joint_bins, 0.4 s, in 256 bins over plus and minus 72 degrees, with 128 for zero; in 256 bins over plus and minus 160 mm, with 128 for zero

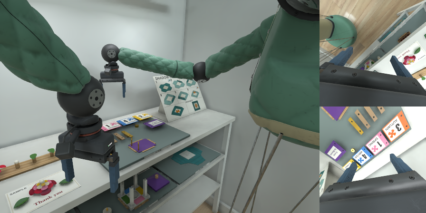R joints 58 22 -61 89 59 -103 94, 826 -24 197, 0 -1 -100, 62 79 -1, 96. L joints -52 125 6 139 60 -41 14, 432 373 136, 0 -1 -100, 93 36 0, 110. Torso joints 871. Base. Camera 94 570 442, 56 -77 -31, -80 -60 3

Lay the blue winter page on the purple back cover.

116 129 134 125 117 133 177 223 128 128 128 128 128 128 128 255 128 128 128 128
